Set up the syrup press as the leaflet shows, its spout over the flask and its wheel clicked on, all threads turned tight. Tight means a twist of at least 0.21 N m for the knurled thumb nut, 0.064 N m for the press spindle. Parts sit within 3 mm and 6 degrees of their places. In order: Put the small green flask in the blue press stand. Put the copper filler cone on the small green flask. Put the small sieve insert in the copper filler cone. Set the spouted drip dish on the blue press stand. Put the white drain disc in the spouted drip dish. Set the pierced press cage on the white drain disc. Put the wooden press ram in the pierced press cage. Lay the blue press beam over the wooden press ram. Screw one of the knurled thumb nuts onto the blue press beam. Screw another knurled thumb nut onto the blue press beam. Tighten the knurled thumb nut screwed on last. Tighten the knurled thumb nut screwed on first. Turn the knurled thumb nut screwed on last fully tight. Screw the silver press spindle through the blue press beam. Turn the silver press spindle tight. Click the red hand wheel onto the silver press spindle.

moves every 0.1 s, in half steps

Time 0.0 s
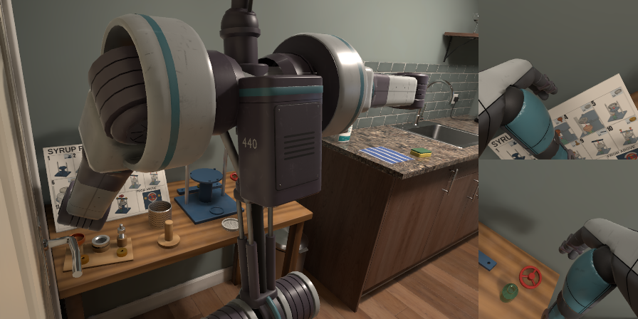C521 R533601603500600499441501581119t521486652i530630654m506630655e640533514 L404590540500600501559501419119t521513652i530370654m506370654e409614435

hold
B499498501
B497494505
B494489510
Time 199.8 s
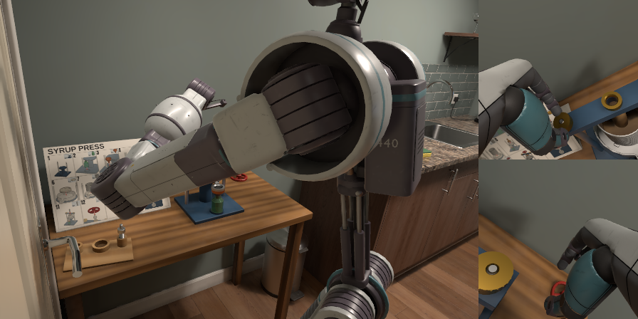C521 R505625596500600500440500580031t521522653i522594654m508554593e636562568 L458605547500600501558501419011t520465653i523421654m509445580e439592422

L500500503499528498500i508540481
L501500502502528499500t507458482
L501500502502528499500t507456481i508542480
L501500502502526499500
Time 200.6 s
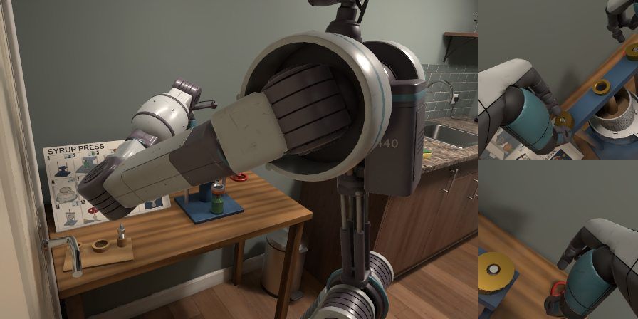C521 R504625596500600500440500580031t521522653i522594654m508554593e636562568 L458605547500600500527500404011t526464653i523421655m509444579e435589417

L505500503502512499500e495492497
L505500503502510499500
L505500503502510499500
L505502503500508500500t499457481i509543479
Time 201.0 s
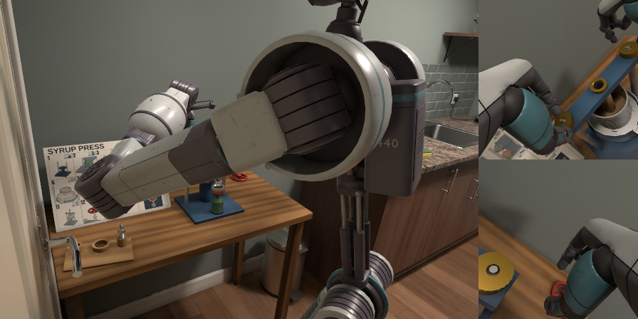C521 R504625596500600500440500580031t521522653i522594654m508554593e636562568 L458605547500600501521501402011t526464653i523421655m509444579e434588416

L505500503500508500500
L505500503500510500500
L505502503502510499500
L504502502502510499500
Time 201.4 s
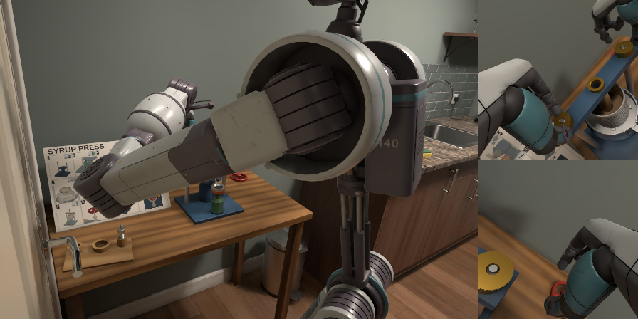C521 R505625596500600500440500580031t521522653i522594654m508554593e636562568 L458604548500600500515500401011t526464653i523421655m509444579e433588416

L503502503500508500500
L503502503500510500500t498457481i509543478
L504502502500512500500
L503502503502516499500
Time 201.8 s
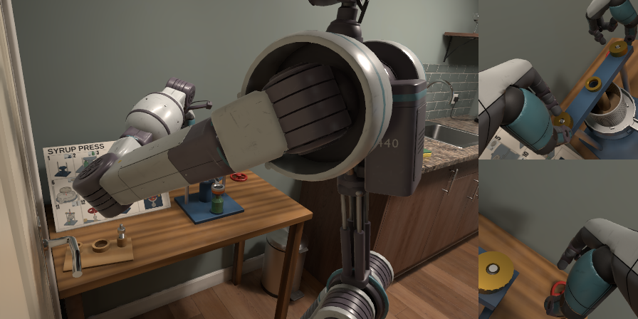C521 R505625596500600500440500580031t521522653i522594654m508554593e636562568 L458604548500600500509500400011t526464653i523421654m509444579e433587416

L503502503502518499500
L501502502500516500500
L501504502500512500500
L500514500499510498500t503466483i507534482
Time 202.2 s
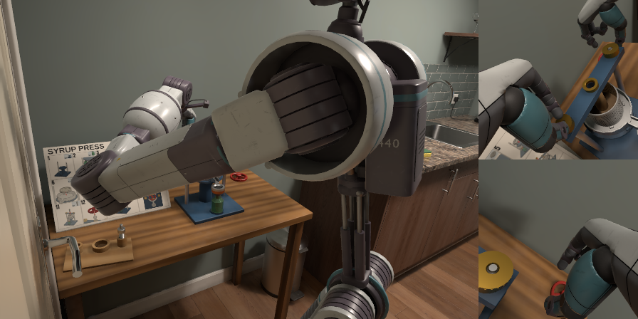C521 R505625596500600500440500580031t521522653i522594654m508554593e636562567 L458603548500600501500501400000t524456651i524428652m509444579e432586416

L500514500499510498500t503465483
L500514500499510498500
L503514500497510500500
L503514500497510500500
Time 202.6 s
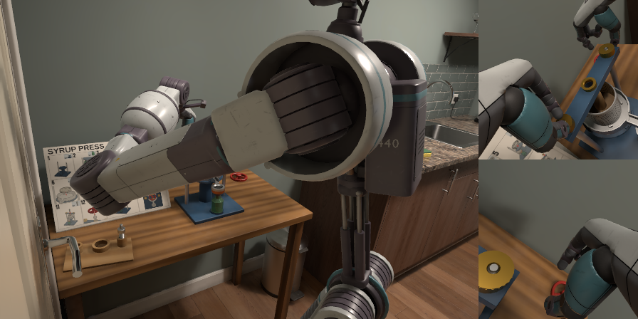C521 R505625596500600500440500580031t521522653i522594654m508554593e636562568 L458603548501600501494501400000t526456651i524428652m509444579e432585416

L503514500498510501500
L503514500497508500500
L503514500497508500500
L503514500499510498500
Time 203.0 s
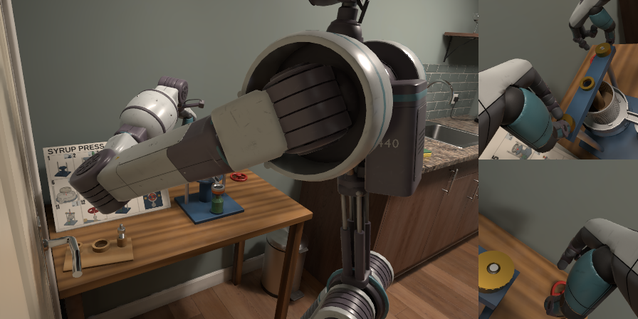C521 R505625596500600500440500580031t521522653i522594654m508554593e636562568 L458603548500600501489501401000t527456651i524428652m509444579e432585416

L504514499499512498500
L504514499497518500500
L506514501497522500500
L506514501497524500500
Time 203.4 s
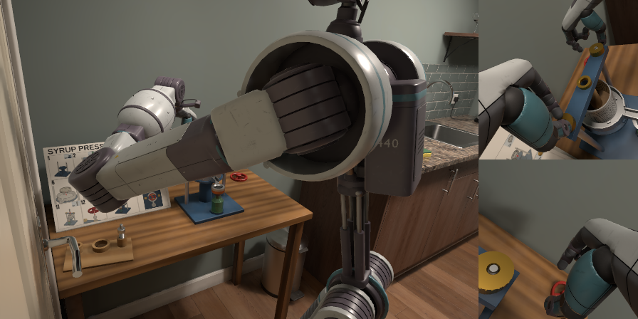C521 R504625596500600500440500580031t521522653i522594654m508554593e636562568 L458603548500600501479501402000t529456651i524428653m509444579e431584416

L501500502500500500500
hold
hold
hold
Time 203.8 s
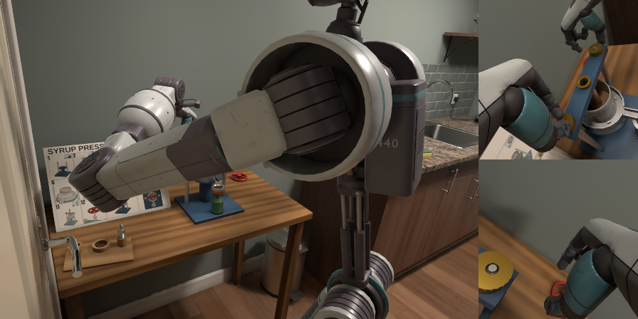C521 R505625596500600500440500580031t521522653i522594654m508554593e636562568 L458603548500600501480501402000t529456651i524428653m509444579e431584416

R500502500
hold
L501500502500506500500
L501500502500512500500
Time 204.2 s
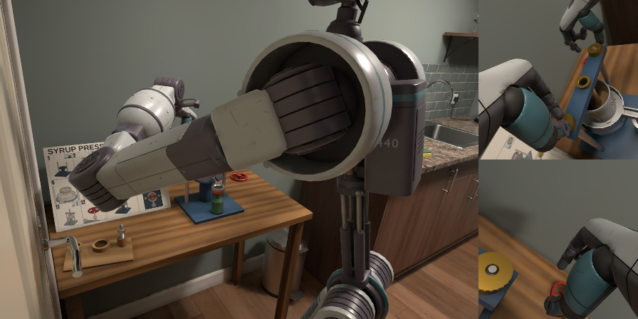C521 R505625596500600500440500580031t521522653i522594654m508554593e636561568 L458603548500600501477501403000t529456651i524428653m509444579e431584416

L501500502500516500500
L501500502500518500500
L501500502502516499500
L503500500502512499500
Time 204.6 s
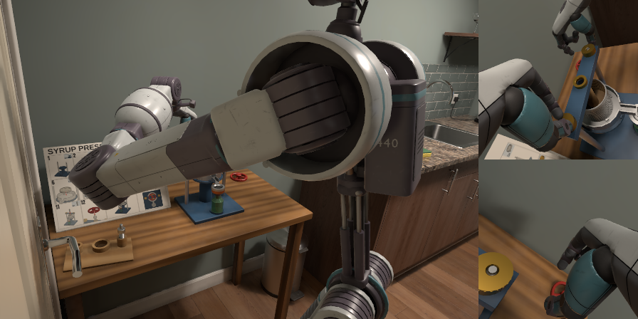C521 R504625596500600500440500580031t521522653i522594654m508554593e636561568 L458603549500600501468501405000t531456651i524428653m509444579e431583417

L503500500500510500500
L504500502500508500500
L500500500500500500500
hold
